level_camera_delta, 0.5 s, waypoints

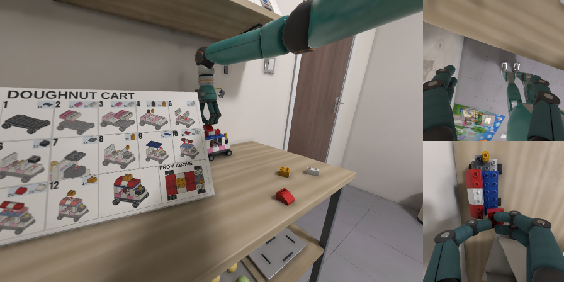R -14 89 566, 3 100 3, 61 0 -79, 3, tips 0 -11 129, 12 9 132, -12 9 131. L -390 16 -122, -1 100 0, 69 1 72, 126, tips 0 75 145, 12 -74 147, -12 -74 147. Base. Head -46 15. Camera 237, 0 27 96, 100 0 0

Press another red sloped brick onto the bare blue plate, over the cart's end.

R497525511492502493497t500503498i500497499m500499499 L500500500 E500500
